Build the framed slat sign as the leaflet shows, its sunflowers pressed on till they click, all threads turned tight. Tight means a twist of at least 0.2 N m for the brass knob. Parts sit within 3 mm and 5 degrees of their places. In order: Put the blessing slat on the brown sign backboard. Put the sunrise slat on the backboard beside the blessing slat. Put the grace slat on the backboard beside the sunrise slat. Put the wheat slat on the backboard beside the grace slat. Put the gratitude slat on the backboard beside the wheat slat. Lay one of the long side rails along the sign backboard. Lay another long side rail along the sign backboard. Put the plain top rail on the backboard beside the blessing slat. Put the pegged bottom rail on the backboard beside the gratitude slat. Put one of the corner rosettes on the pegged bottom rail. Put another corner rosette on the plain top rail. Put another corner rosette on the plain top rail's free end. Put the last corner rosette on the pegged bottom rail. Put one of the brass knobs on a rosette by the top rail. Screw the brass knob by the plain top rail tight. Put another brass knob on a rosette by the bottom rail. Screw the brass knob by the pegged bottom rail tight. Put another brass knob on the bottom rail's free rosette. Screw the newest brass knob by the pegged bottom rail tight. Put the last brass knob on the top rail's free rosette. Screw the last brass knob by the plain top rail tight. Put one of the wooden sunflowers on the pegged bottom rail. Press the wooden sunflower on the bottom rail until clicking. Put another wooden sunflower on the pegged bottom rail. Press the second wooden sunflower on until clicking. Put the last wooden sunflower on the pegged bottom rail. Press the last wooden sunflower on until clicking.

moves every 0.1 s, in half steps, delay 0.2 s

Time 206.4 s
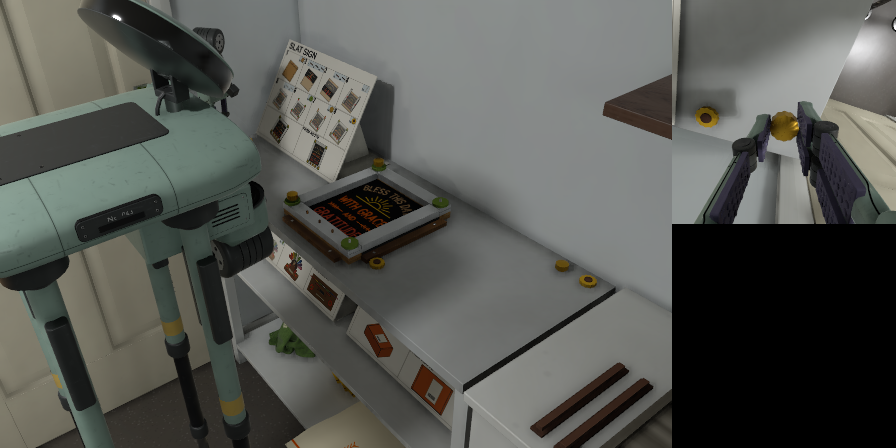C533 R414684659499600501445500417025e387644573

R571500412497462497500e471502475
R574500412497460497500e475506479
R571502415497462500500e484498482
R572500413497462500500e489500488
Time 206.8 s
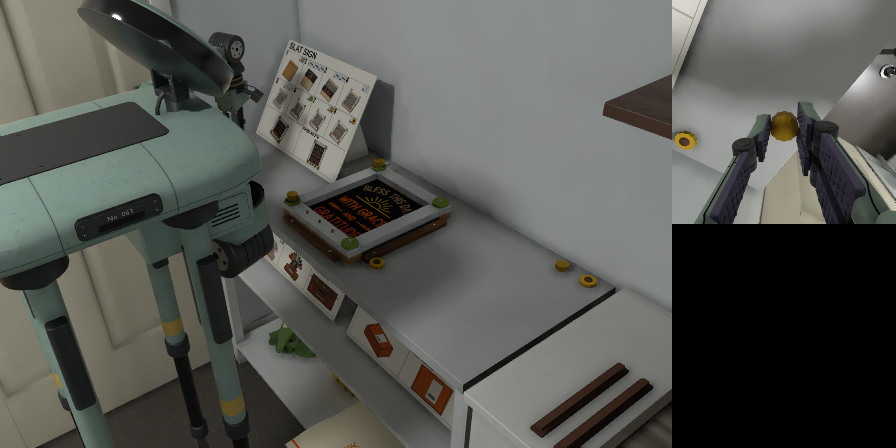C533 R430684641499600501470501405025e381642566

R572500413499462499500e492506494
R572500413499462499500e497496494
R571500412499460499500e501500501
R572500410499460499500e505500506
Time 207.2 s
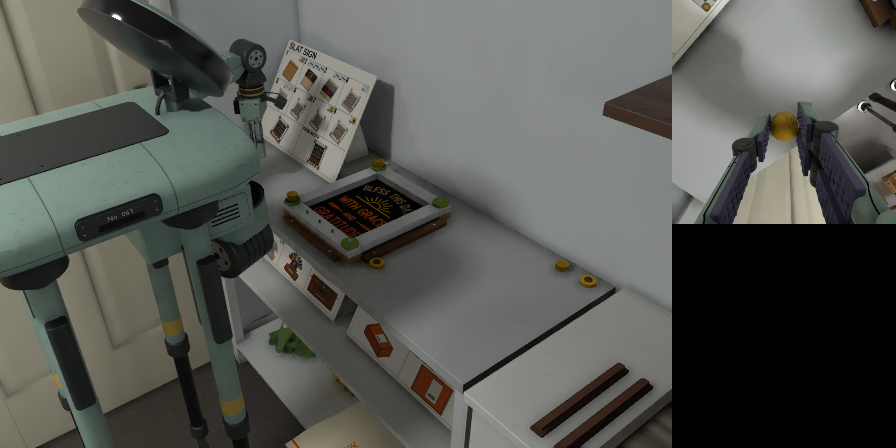C533 R444684623499600501497501400025e379642564

R571500412497460497500e511496509
R572500410499460499500e516500518
R571500412499462499500e522498521
R571502409499462499500e527504529
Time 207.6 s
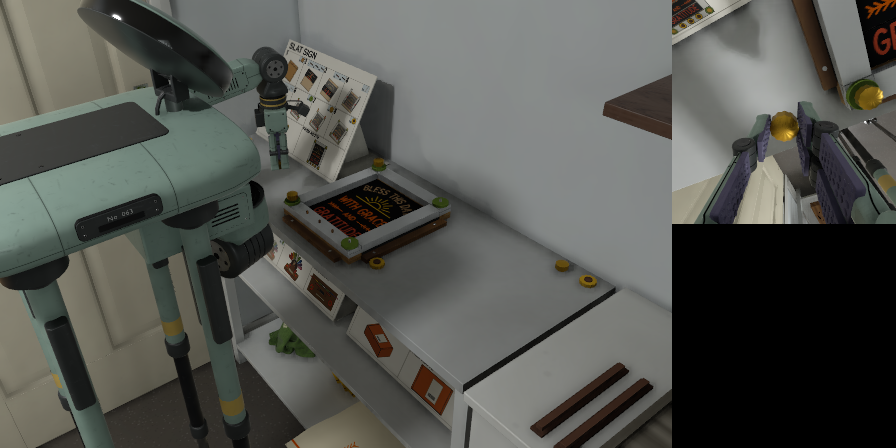C533 R459684606499600500525501403025e381641565

R567500410499462499500e533494527
R565500409499462499500e539498532
R564498407497462500500e544486530
R561500407497462500500e553496538
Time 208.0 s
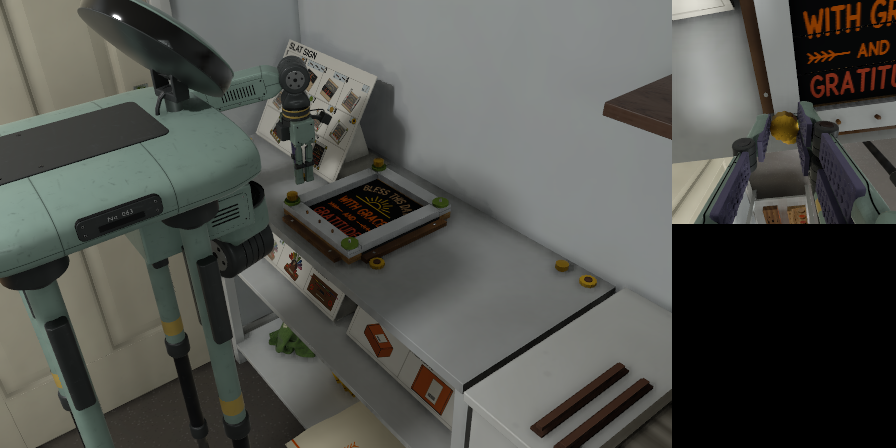C533 R474684587499600501551501414025e388640571

R560500403499460499500e562504546
R558500401499460499500e569506547
R553500398499460499500e574492538
R547500395499462499500e578486531
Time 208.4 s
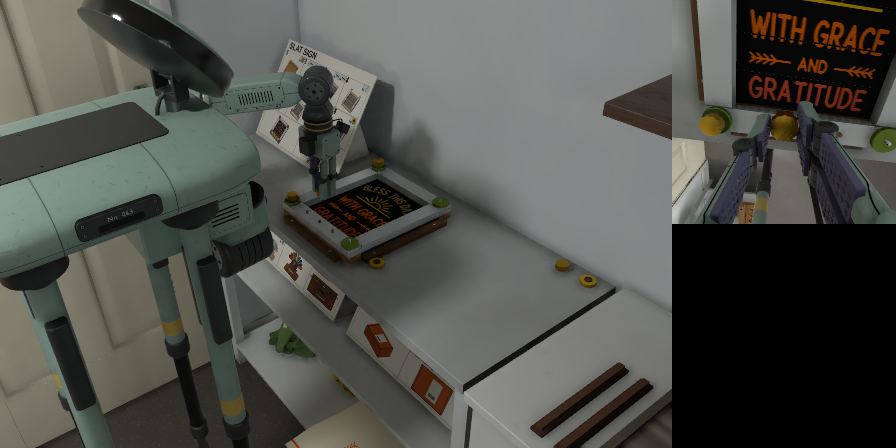C533 R486684568499600500572501431025e400639579

R537506396499462499500e578490528
R531514402499464499500e585504532
R522528427499470499500e573518531
R516536452497476500500e553526527
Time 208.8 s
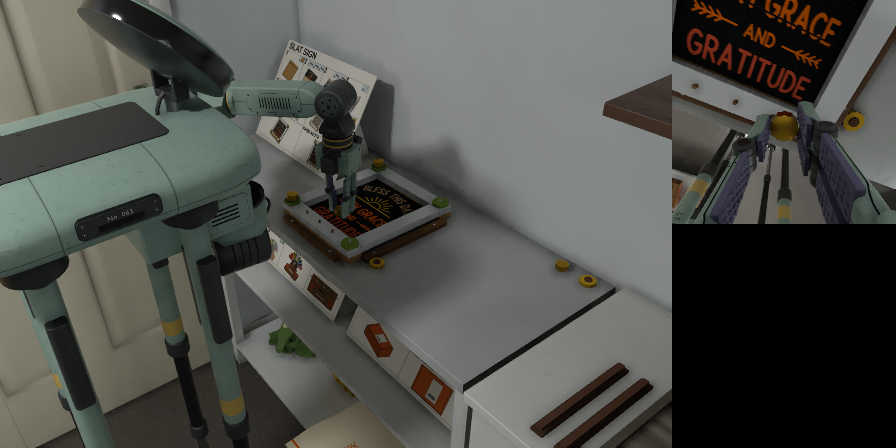C533 R495685547500600500588500453025e417636586

R508526479e525518515
R503510492499496499500e508510506
Re499504501
hold
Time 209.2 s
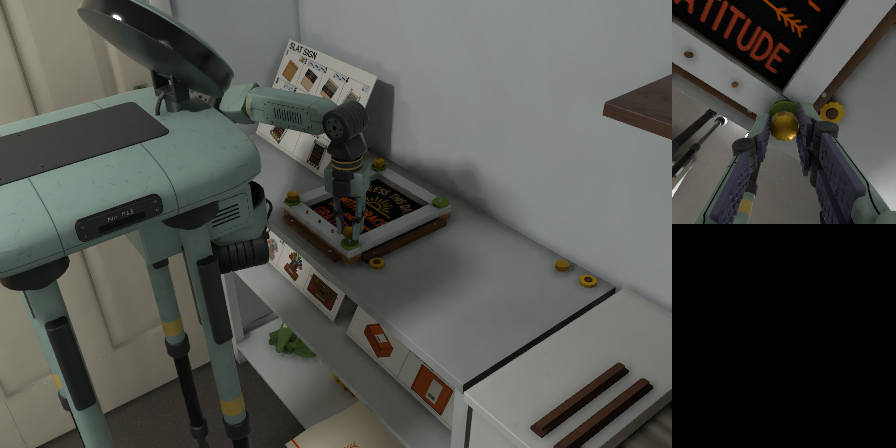C533 R498690539500600499594500466025e424640589

hold
hold
R500504500
R501510499
R501514499
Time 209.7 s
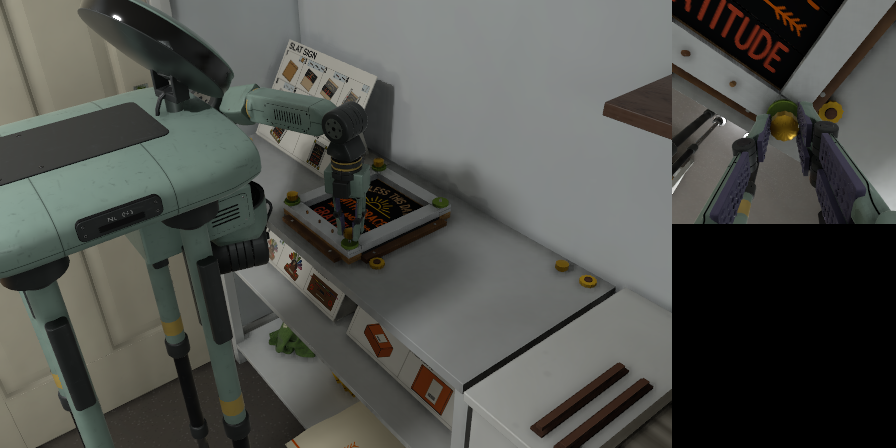C533 R498690539500600500594499466025e424640589

R500512500
hold
hold
R500502500
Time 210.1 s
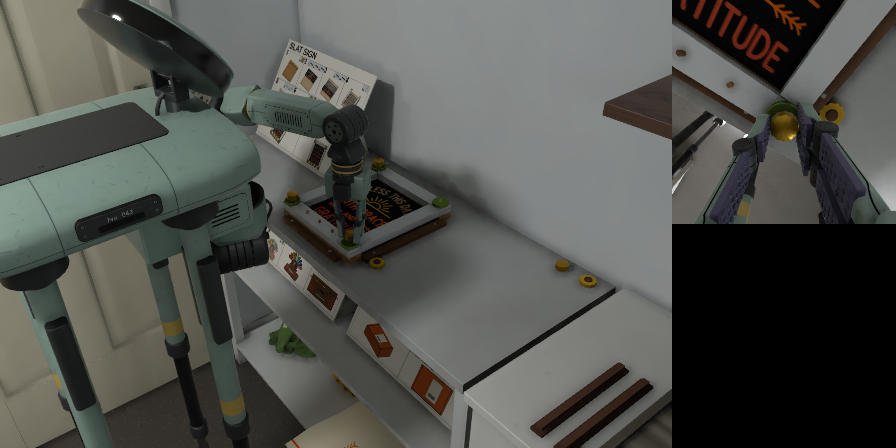C533 R498692539501600500594499466025e424640590

R500496500
R500490500
R500486500
R500490500
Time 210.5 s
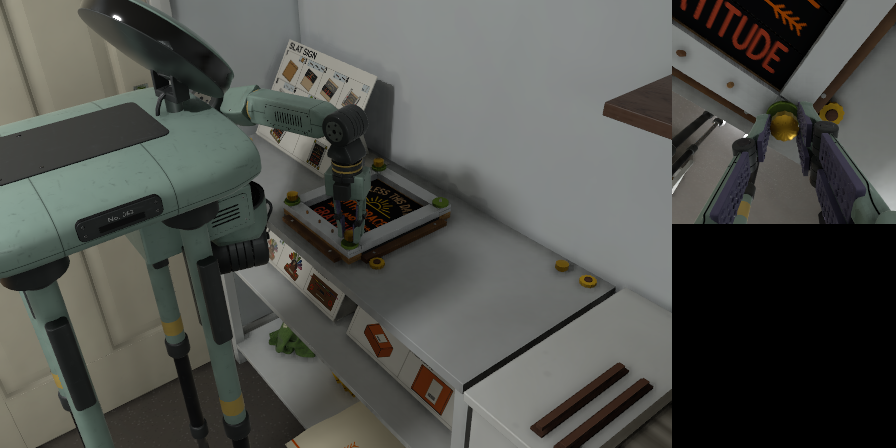C533 R498691539500600500594499465025e424640589

hold
hold
hold
R499506499
R499512499
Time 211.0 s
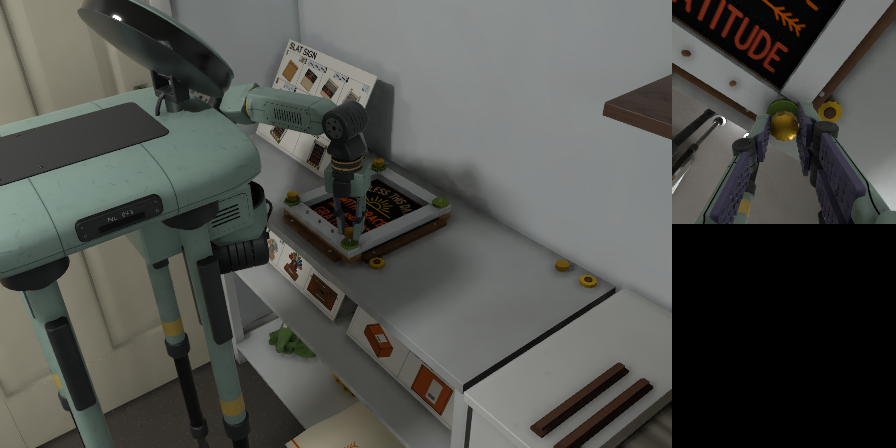C533 R498690539500600500594499466025e424639589

R499516499
R500516500
hold
hold
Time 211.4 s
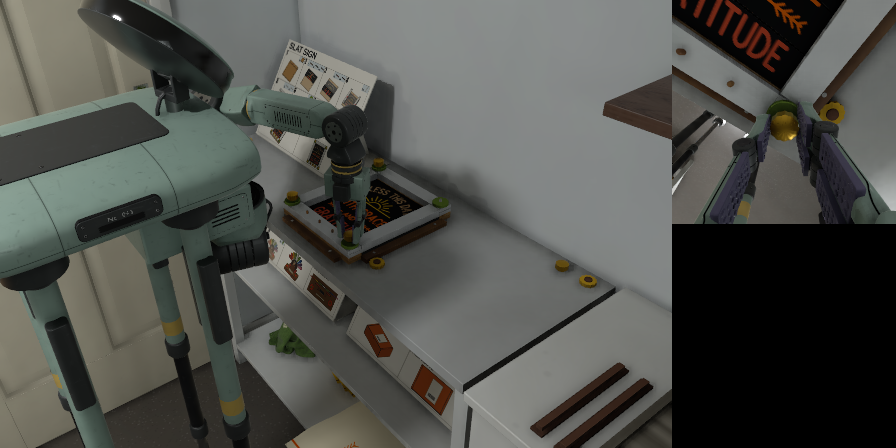C533 R498693538500600500594500466025e424640590

R501504501500542500500
R501504501500586500500
R501504501500612500500
R500504500500612500500e525546521
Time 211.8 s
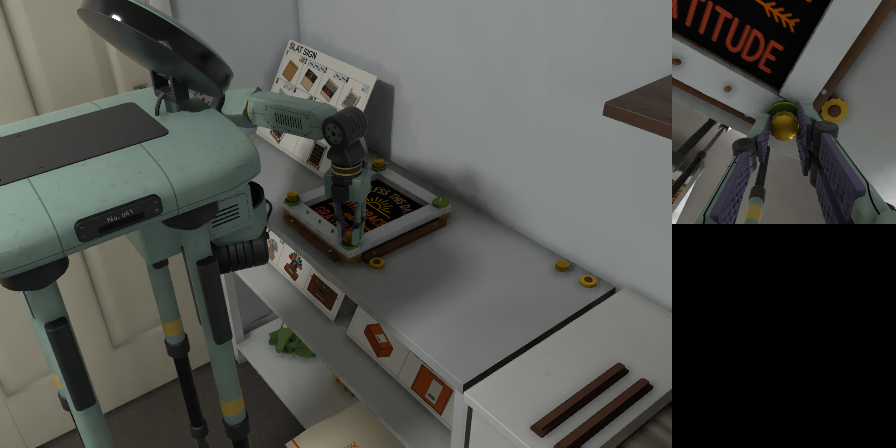C533 R498693538500600500580500441025e426645592

R500504500500614500500e507516507
R499504501500612500500e497500500
R499504501500614500500e499504501
R500504503500612500500e500506503
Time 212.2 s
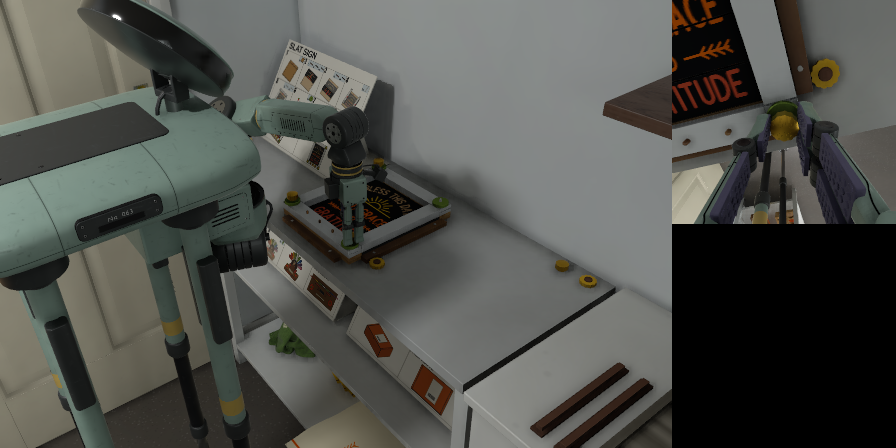C533 R498693538500600500515500401025e430650594

R500504503500612500500e497504503
R498504504500614500500e493502501
R498504504500614500500e499506501
R498504504500612500500e501508501
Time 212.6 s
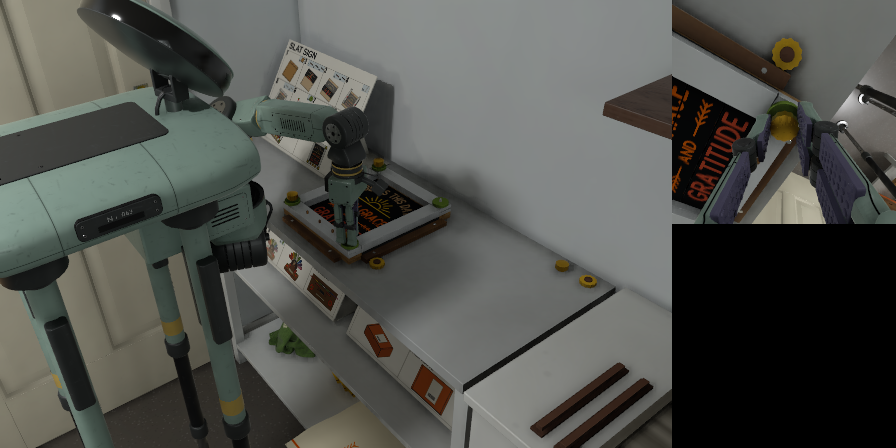C533 R498693538500600499440500420025e430651595

R498504504501612499500e500500497
R500504506501612499500e496498498
R500504506503614500500e501502501
R500504506503614500500e499496499
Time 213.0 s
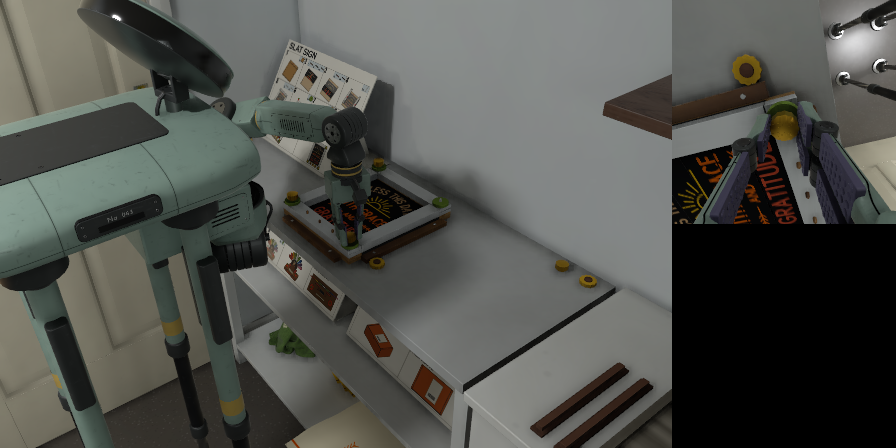C533 R498693538501600499401501486025e429651595

R500504506503612500500e496494498
R501504504501612499500e494492497
R503504506501614499500e496496498
R503504506501614499500e500502500
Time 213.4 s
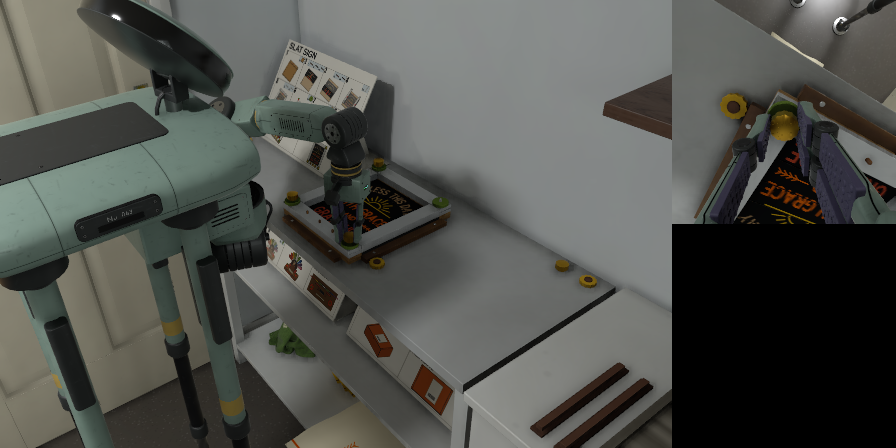C533 R498693538500600499420501561025e429651594

R503504506501610499500e501506501
R503504506501610499500e500500500
R503504506501612499500e511518506
R504504504501606499510
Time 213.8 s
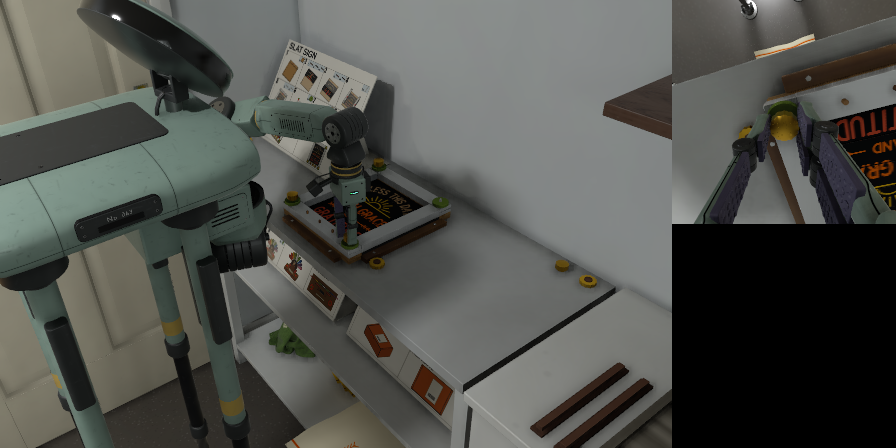C533 R498693538500600499488501599025e429651594

R504504504501572499506
R503504503
hold
hold
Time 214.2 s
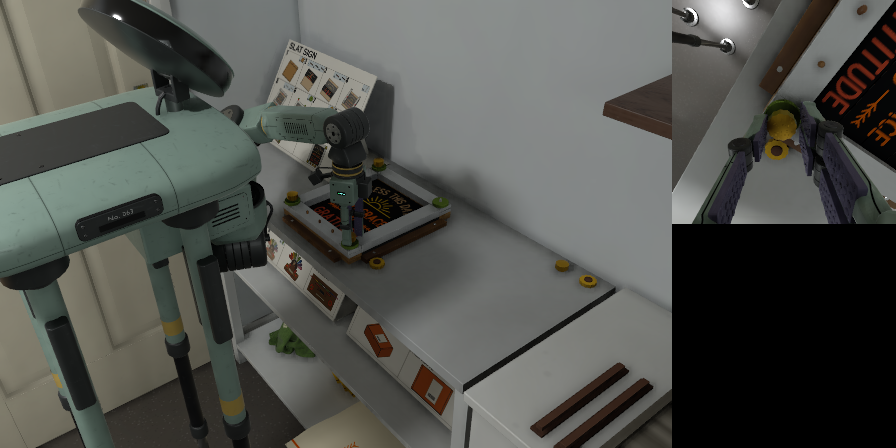C533 R498693539500600499537501593031e434657597

hold
R500500500500454500500e476464489
R500500500500408500500
R499500501500384500500
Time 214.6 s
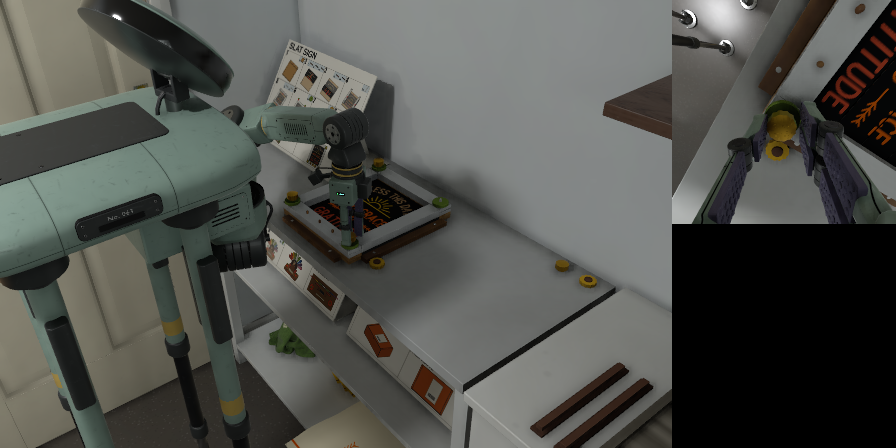C533 R498693538500600499527501596031e432655596

R500500500500384500500e457428469
R500500500500382500500e471448475
R500500500500382500500e486478488
R500500500499382499500e495494494
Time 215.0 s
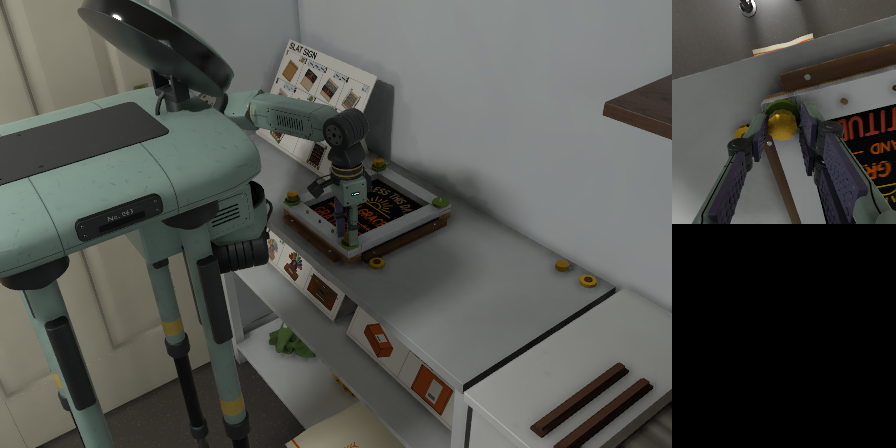C533 R498693539500600500447500585031e425641590

R500500500500382500500e497498500
R500500500500384500500e500500500
R500500500500380500500e501504501
R500500500500382500500e503506503
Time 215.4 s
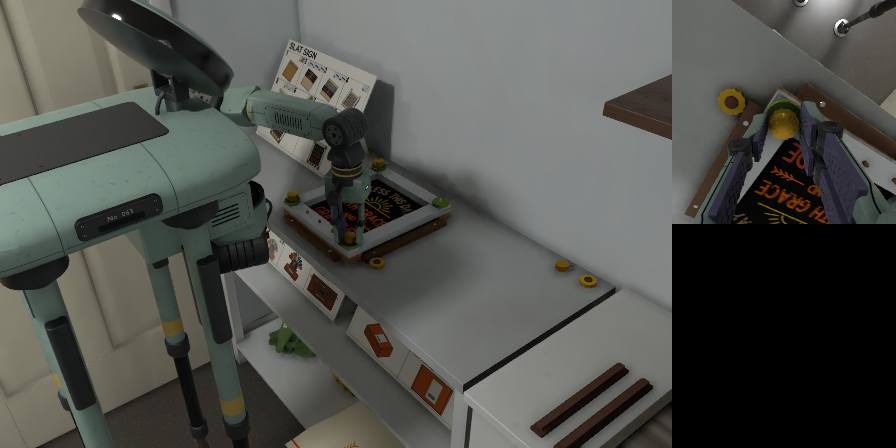C533 R498693538500600500402500518031e424640590

R500500500500384500500e501504501
R500500500500384500500e497494497
R500500500500382500500e499498499
R500500500500382500500e500500500
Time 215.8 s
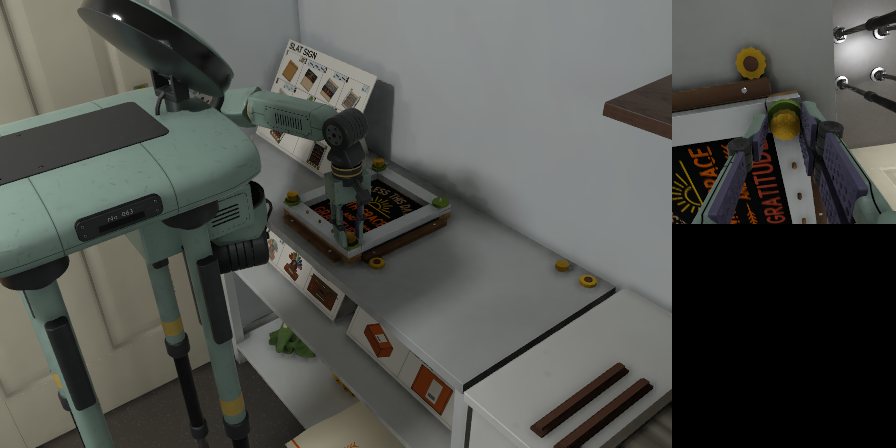C533 R498693539500600500421500439031e424640590

R500500500500382500500e501504501
R500500500500384500500e503506503
R500500500500382500500e503504503
R500500500500384500500e497494497
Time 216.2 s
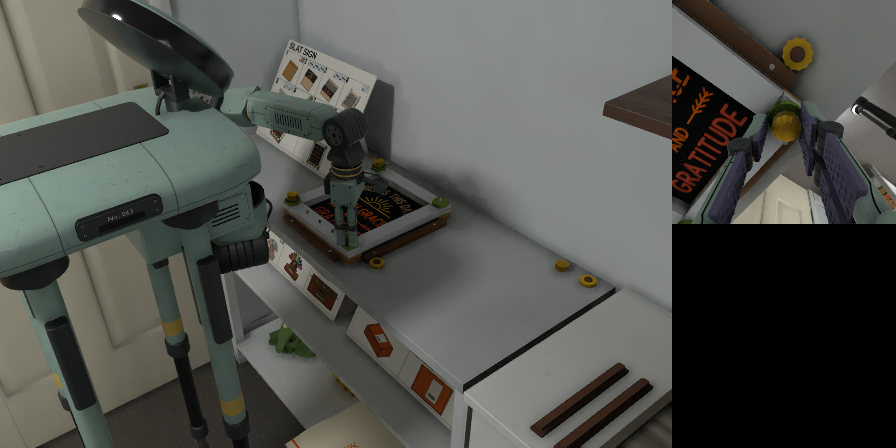C533 R498693538500600500492500400031e424641590

R500500500500384500500e499496499
R500500500499380501500e499500499
R500500500499390501500e503506503
R500500500500428500500e504508504
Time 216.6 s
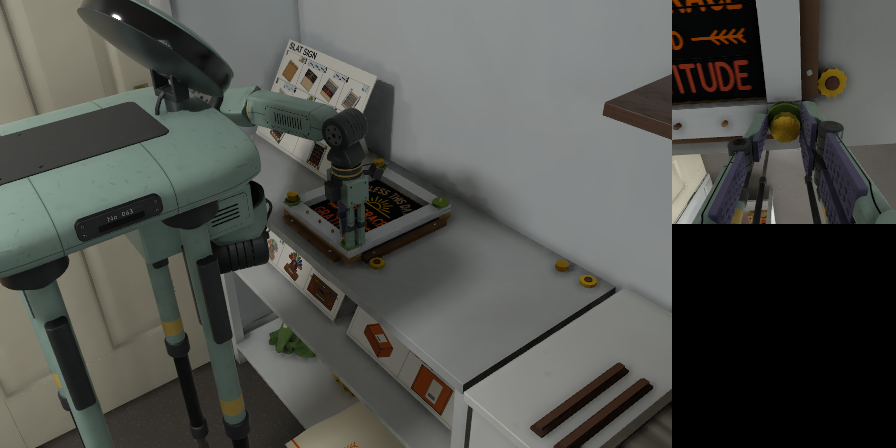C533 R498693538500600500568499427031e424640590

R500500500500480500489
R500500500500542500500
R500500500500590500500
R500500500500612500500e532554522
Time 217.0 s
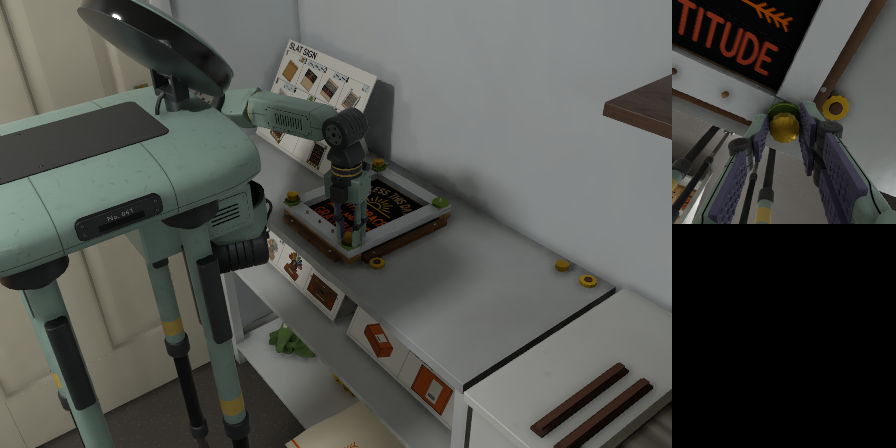C533 R498693538500600499581499442026e425644591

R500500500500618500500e521534513
R499500501500620500500e504510504
R499500501500616500490e499500501
R497500503500618500500e493496498
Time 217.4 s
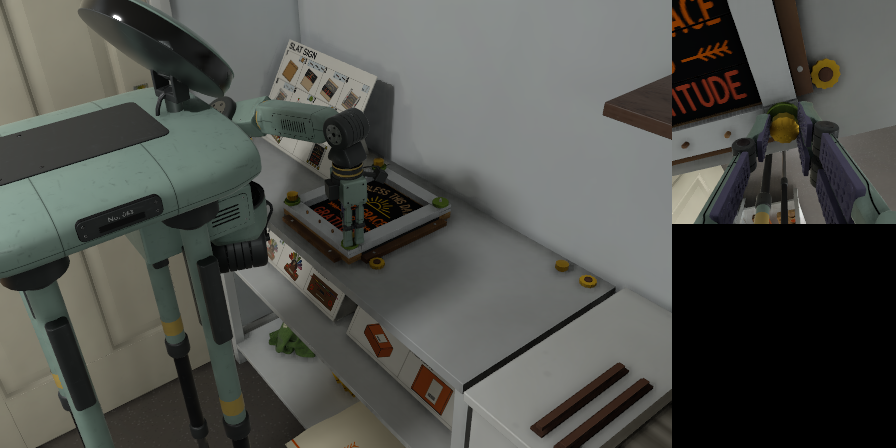C533 R498693538500600499513499401026e430651595

R497500503500616500500e496498498
R498500504500616500500e499504501
R498500504500616500500e497500500
R498500504501616499500e497500500
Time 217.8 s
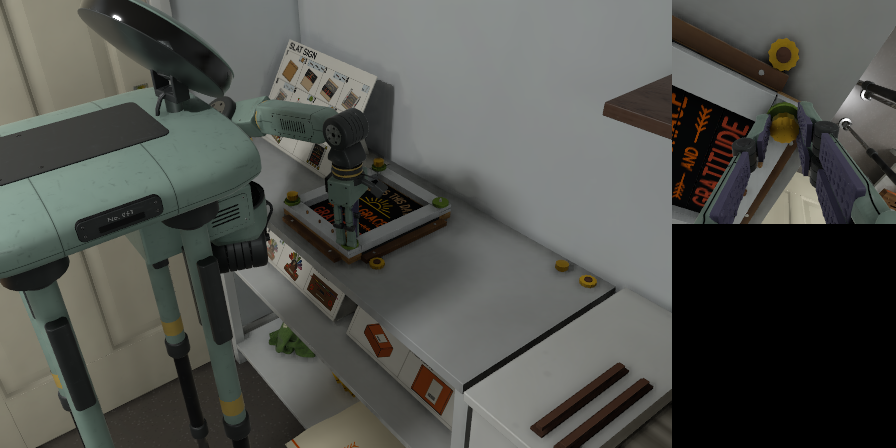C533 R498693538500600499435499424025e430651595

R500500506501616499500e496496498
R500500506503620500500e500496500
R500500506503616500500e501502501
R501500507501616499500e499498499
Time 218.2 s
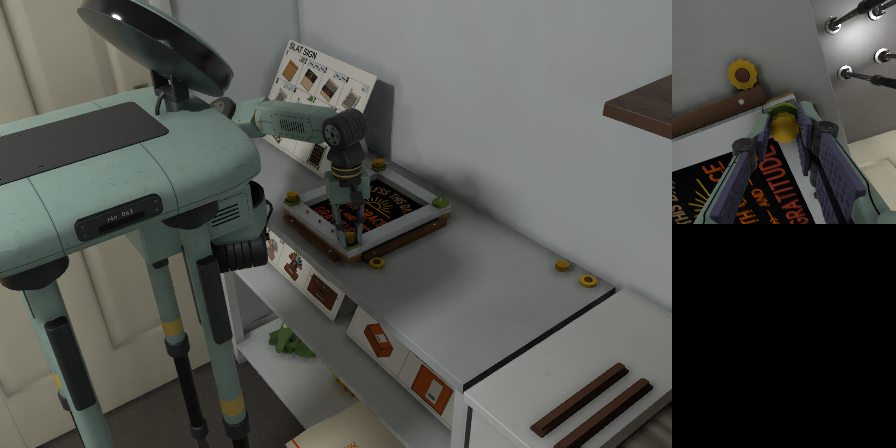C533 R498693538500600499400500497025e430651595

R501500507501616499500e496496498
R503500506501618499500e496494498
R503500506501616499500e499496499
R503500506501616499500e503502500
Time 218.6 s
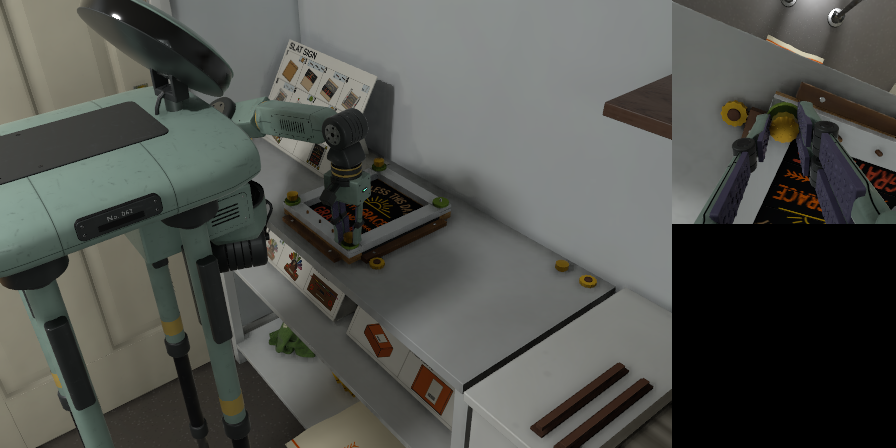C533 R498693538500600499431501572025e429651595

R503500506501616499500e506508503
R503500503501618499500e519532512
R503500503500610497510
R503500503500570497505
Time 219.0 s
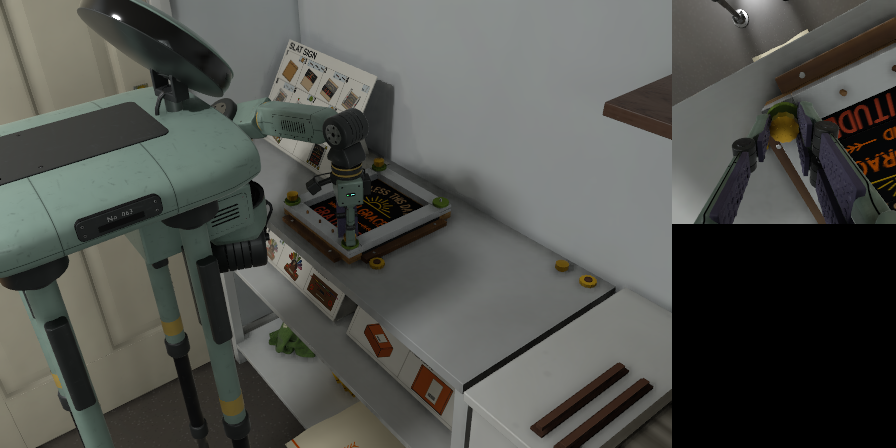C533 R498694538499600499507501600025e431654596

R501500501501528499500
R500500500
hold
hold
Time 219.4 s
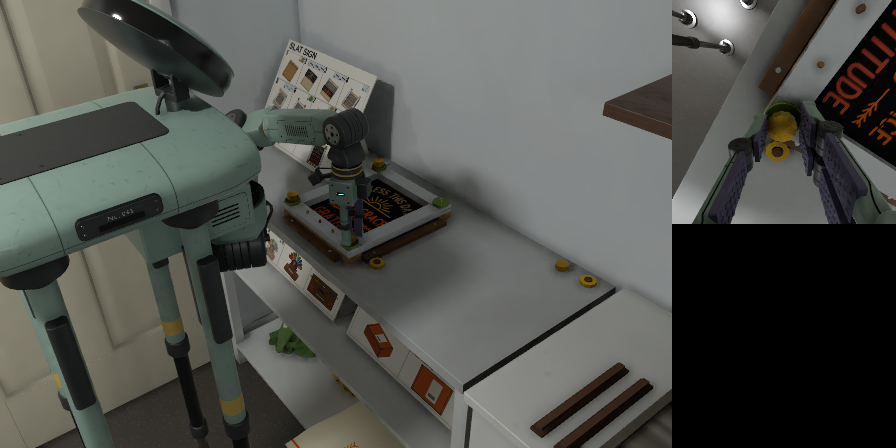C533 R498693538500600500538500593030e435660597

R500500500500452500500e478466491
R500500500500406500500
R499500501500382500500e450420473
R500500500500384500500
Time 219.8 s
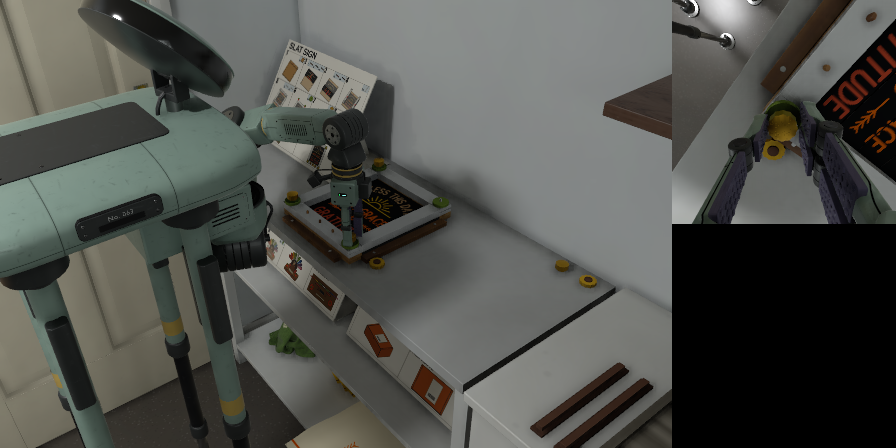C533 R498694539500600500507500600031e431654596

R500500500500382500500
R500500500499382499500e475462479
R500498500499384499500e489490494
R500500500499382499500e503510503
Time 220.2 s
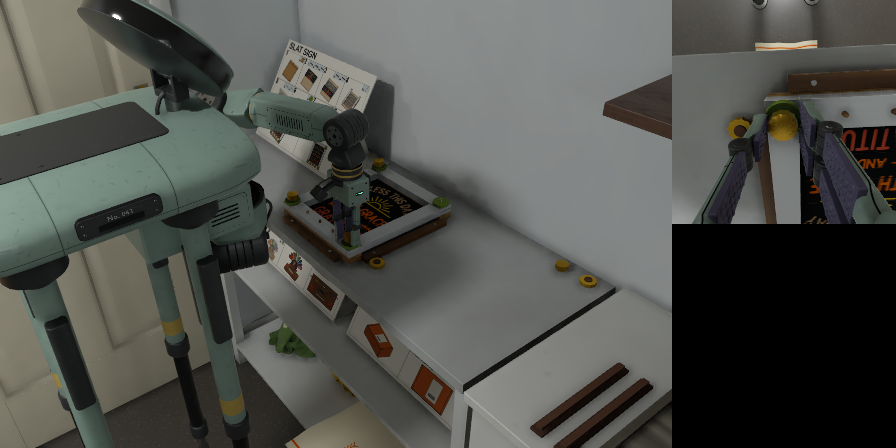C533 R498694538500600500431500573030e424640590

R500500500500384500500e503506503
R500500500499382501500e497496497
R500498500499384501500e499496499
R500500500500382500500e500500500
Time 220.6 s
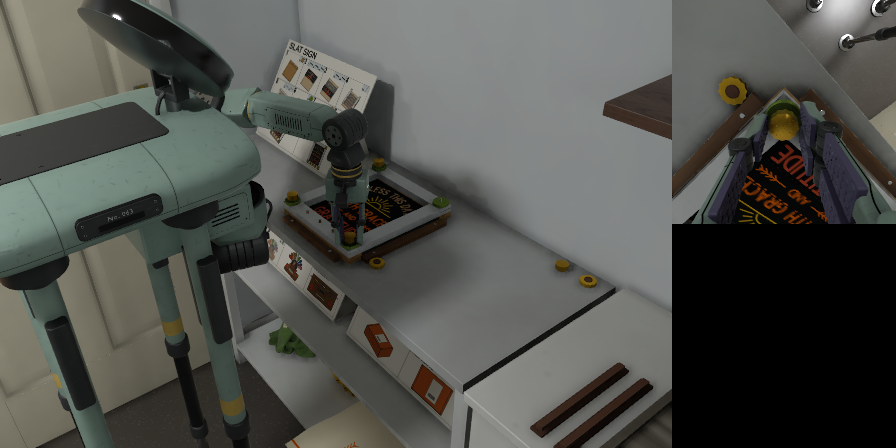C533 R498694538500600500400500498030e424641590

R500500500500382500500e500502500
R500500500500382500500e499498499
R500500500500380500500e501504501
R500500500500382500500e499498499
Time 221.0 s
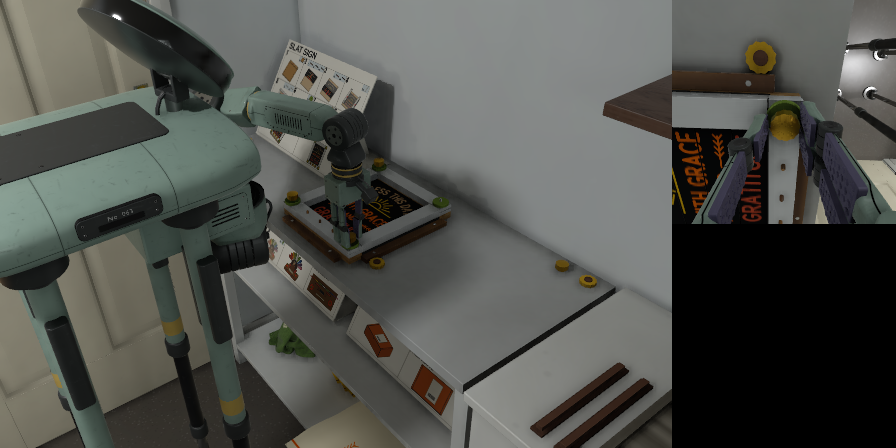C533 R498693538500600499434500425030e424640590

R500500500500382500500e501504501
R500500500500384500500e500500500
R500500500499382501500e501502501
R500500500499384501500e501498499
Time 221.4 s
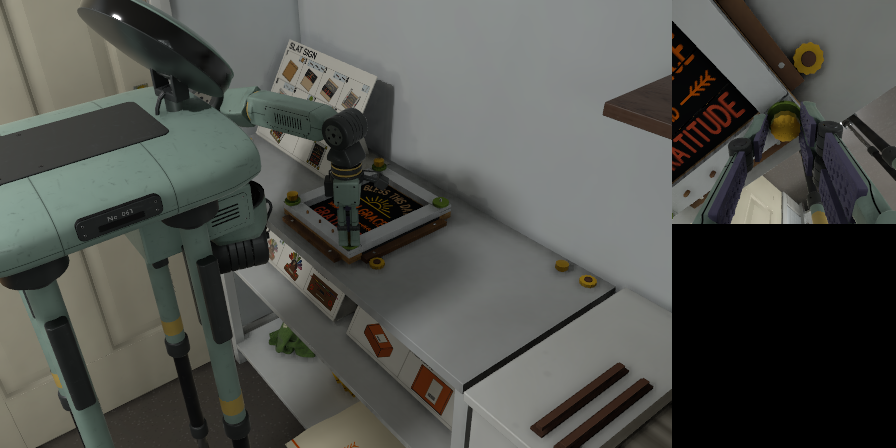C533 R498694538501600500513500401030e424641590

R500500500500382500500e504504502
R500500500501390501500e500494497
R500500500500428500500
R500500500500480500490
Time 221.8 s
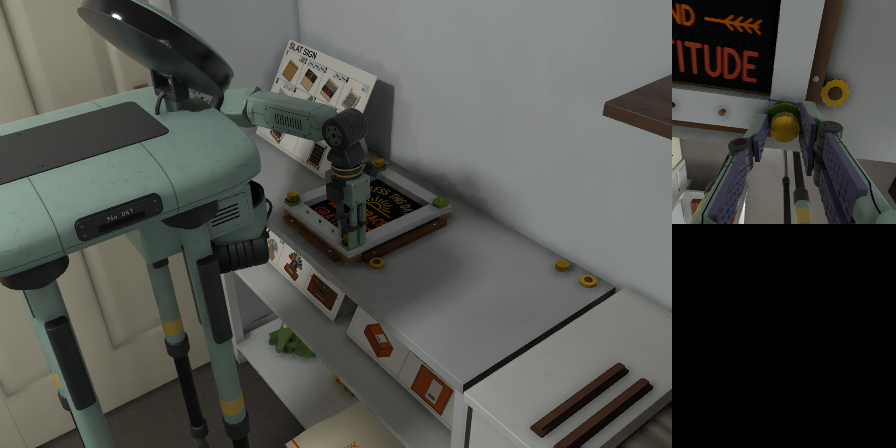C533 R498694538500600500581500442030e424640590

R500500500500542500500
R500500500500590500500
R500500500500614500500
R499502501500618500500e528550521
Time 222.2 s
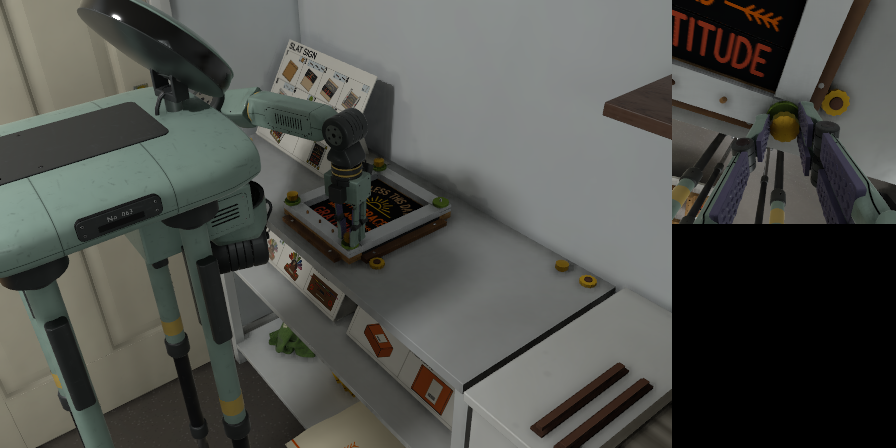C533 R498693538500600500569499428026e426645592

R499502501500618500491e508516506
R499502501500618500500e497500500
R499502501500616500500e500504500
R499502501500616500500e503508503
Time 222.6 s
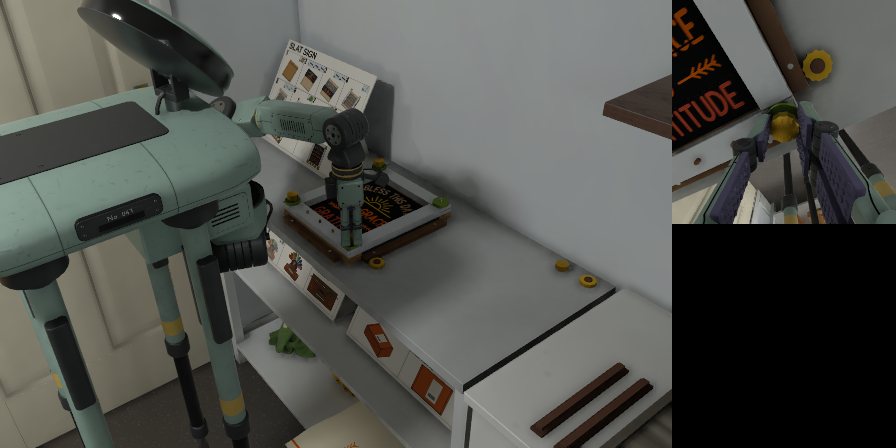C533 R498693538500600499492500400025e429651594

R497502503500618500500e499504501
R498502504500618500500e494494497
R498502504500616500500e494494497
R498502504501616499500e499500499
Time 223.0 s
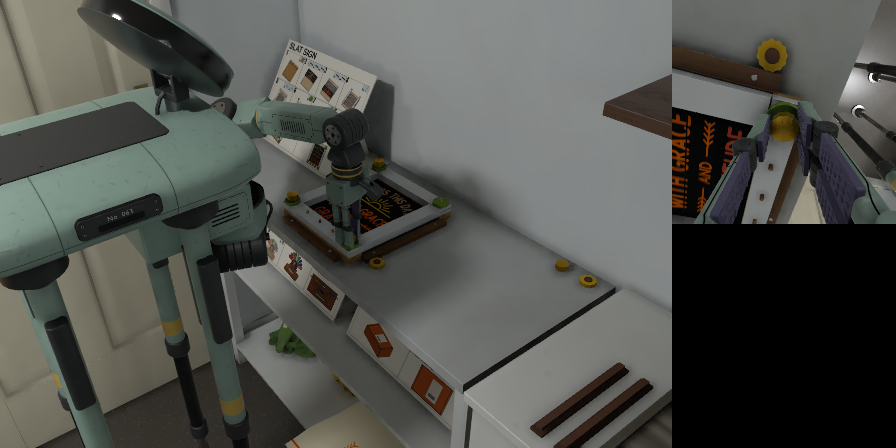C533 R498693538500600499421500439025e430651595

R498502504501618499500e504504499
R498502504503616500500e503500500
R501500504503618500500e497488497
R501500504501618499500e494490497
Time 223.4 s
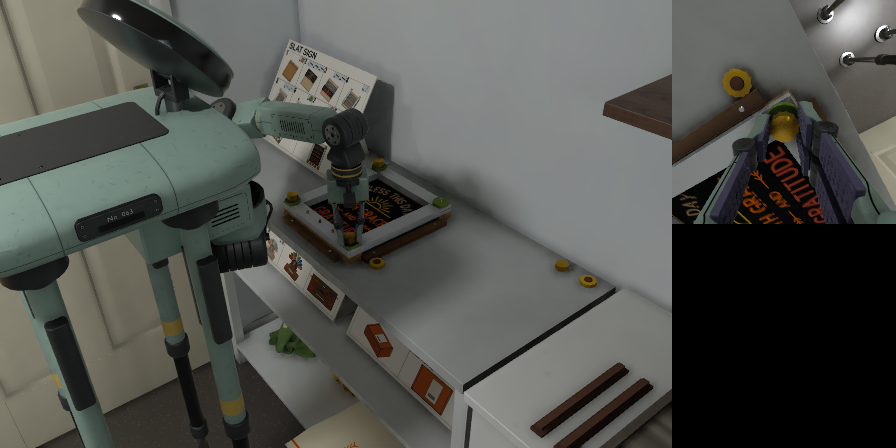C533 R498694538500600499401500517025e430652595

R501500504501618499500e500500500
R501500504501618499500e503508503
R501500504501616499500e500502500
R501500504501616499500e497500500
